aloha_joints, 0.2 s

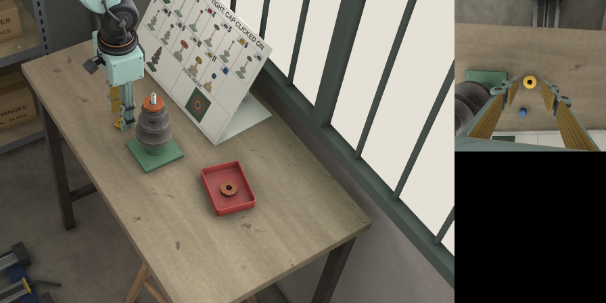R joints 10 48 102 0 30 -6, 805 -143 47, 0 0 -100, 9 100 0, 56. Torso joints 161. Camera 309 -1225 1379, 39 49 -78, 84 -54 7
[0.183, 0.840, 1.776, 0.002, 0.529, -0.097, 0.32, 0.161]

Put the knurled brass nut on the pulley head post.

[0.184, 0.843, 1.781, 0.003, 0.519, -0.098, 0.32, 0.161]
